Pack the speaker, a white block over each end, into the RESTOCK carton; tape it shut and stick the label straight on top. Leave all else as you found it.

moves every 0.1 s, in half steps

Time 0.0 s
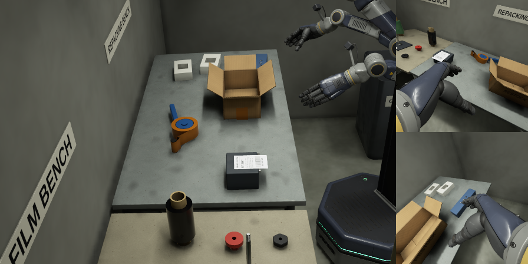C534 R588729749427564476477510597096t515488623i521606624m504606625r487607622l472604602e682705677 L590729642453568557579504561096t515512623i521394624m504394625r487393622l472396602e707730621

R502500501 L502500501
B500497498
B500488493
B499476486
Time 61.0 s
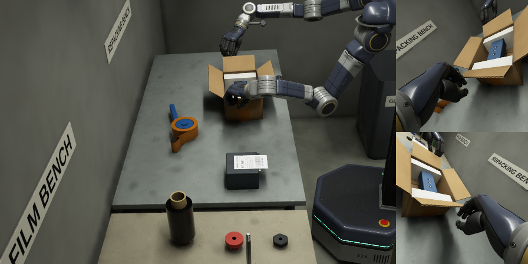C534 R521745763479594472444465425010t515534624i521558625m504559625r487560622l473562609e621711801 L521745659478593528556536425009t515466624i521443625m504441626r488440622l472438609e602746652

R501468430498490503500 L507470559503508502500i501497501
R502472435496490502500 L505474565503510502500i501494502
R502476435496490502500 L504478571503512502500
R500482434495490504500e481494482 L503484576503510502500i501493502
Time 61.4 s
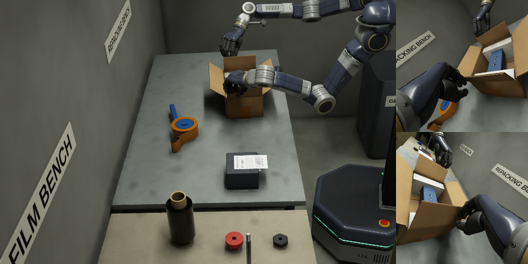C534 R521740750479593469449463422010t515534624i521558625m504559625r487560622l473562609e618711798 L521740670478592532551539424009t515466624i521443625m504441626r488440622l472438609e601745655

R500496434495490504500i501503501 L503502576502510501500
R501510437496492502500 L502518570502510501500i501495501
R501526447496492502500i501505502 L501526554503510502500i500497500
R503540458496490502500 L503536541505510503500i500498500
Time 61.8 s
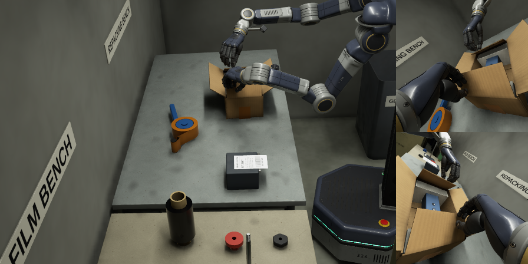C534 R521743736480591464456459420010t515534624i521558625m504559625r487560622l473562609e615712793 L521743686480591536544542421011t515466624i521438626m504441626r488440622l472438609e603747659

R501546471496490502500i500505502 L503544527505510503500
R502538484499490502500 L501546516504510501500
R507494500507486497500i499499499 L494538505506512502500i500502500
R516448509519480491500t501500501i500498499 L488534504506516502500i500503499
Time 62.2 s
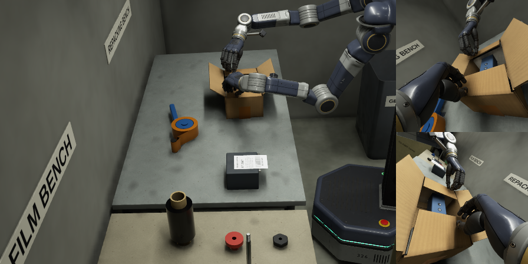C534 R522745733485592465464461415010t514535624i521561626m504559625r487560622l473562609e612713787 L520750688481589542536546419006t516461623i521438626m504441626r488440622l472438609e604748659

R530428496526476491500i500498499e474428506 L490526503504510501500t499504501i500503499
R543430477526474491500 L496516502502504501500t498508502
R553448459525474493500 Lt497512503
R556468449523472495500 Lt496514504
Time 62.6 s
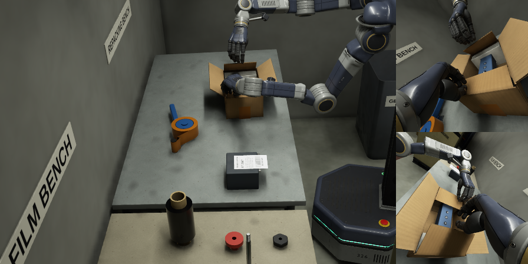C534 R532733728495598481480481404011t515534625i521560626m504559625r487560622l473562609e608700788 L519751689482588544533548419001t517457621i521440625m504441626r488440622l472438609e603747659

R549490444523472495500 Lt496516504
R541504446521474495500 Lt496518505
R524504466514484498500 Lt496520505
R510502490 Lt496521505
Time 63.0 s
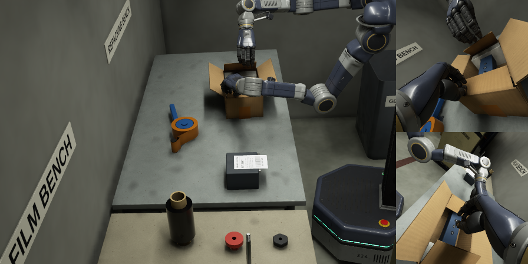C534 R539733720499600494495494400010t515534625i521560626m504559625r487560622l473562609e605696783 L519751689482588544533548419002t517458622i521440625m504441626r488440622l472438609e603747659

R502500501 Lt495523505
Lt495524504
Lt495525504
L501514496t495526504
R500500497 Lt495527504
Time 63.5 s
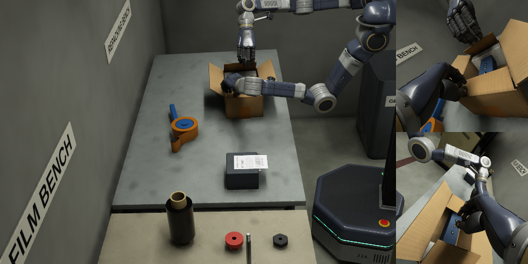C534 R539733720499600494495494400010t515534625i521560626m504559625r487560622l473562609e605696783 L519751690481588544533548419004t516460623i521440625m504441626r488440622l472438609e603747659

R499500494 Lt494528504
Lt494529504
Lt494530503
Lt494531503
Lt494532503
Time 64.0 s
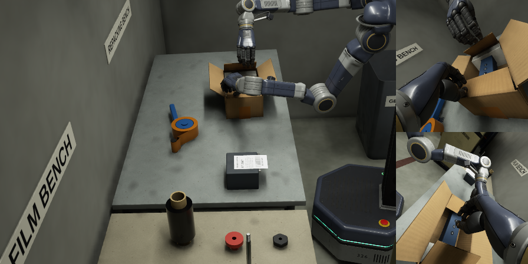C534 R539733719499600493495493400010t515534625i521560626m504559625r487560622l473562609e605696782 L519750690481588545533548419006t516462623i521440625m504441626r488440622l472438609e603747659

Rt500499500i500502500 Lt494532503
R500500497t500487502i500517501m500509501r500503500 Lt494532503
Rt498463500i501543497m500530501r499516502l498509501 Lt494533502
Rt498445491i500554489m500549494r499539499l496526499
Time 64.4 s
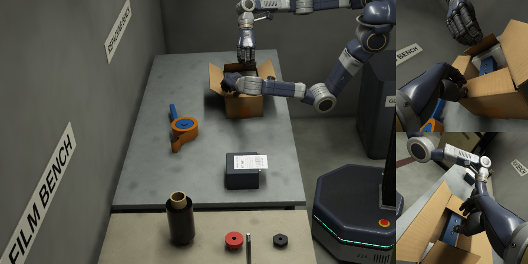C534 R539733719499600493495493400059t514511627i522590626m504579627r487570624l471567610e604696782 L519750690481587545532548419007t516463623i521440625m504441626r488440622l472438609e603747659

Rt498447483i500550481m500557483r500556489l496545489 Lt494533502
Rt499465483r501549484l497549476 Lt494533503
Rt501483487i500514490l498534478
Rt502493494m500508495l502514488 Lt494533503
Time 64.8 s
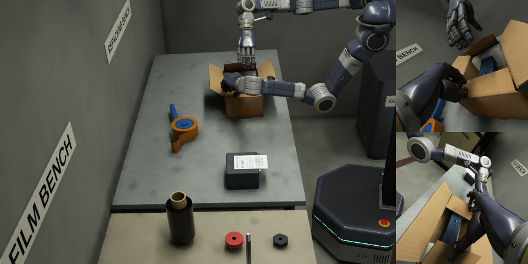C534 R539733719499600493495493400096t513465608i522629607m504627610r487625609l467621588e604696782 L519750690481587545532549419008t515463623i521440625m504441626r488440622l472438609e603747659

Rt502497497r500507494l502506493
R500484497t501499499r500505496
R500448500l500503496e496466502 Lt494534502
R504434505503496500500
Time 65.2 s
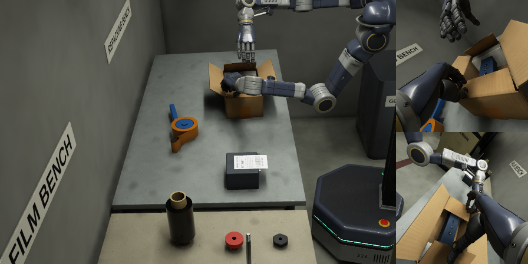C534 R539728720499600493495493400096t515464607i522630607m504630609r487631605l469624584e604693782 L519750690481587545532549419008t515463623i521440625m504441626r488440622l472438609e603747659

R511466520510492500500
R512512525513490499500
R507558517l500500501
R503572507503496500500
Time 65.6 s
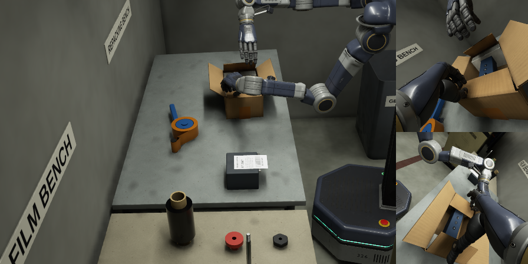C534 R541731725500600500500500400096t515464606i522630607m504630609r487631605l469625583e604692783 L519750690481587545532549419008t515464623i521440625m504441626r488440622l472438609e603747659

R502544501
hold
R501500496
Rl500500499
hold
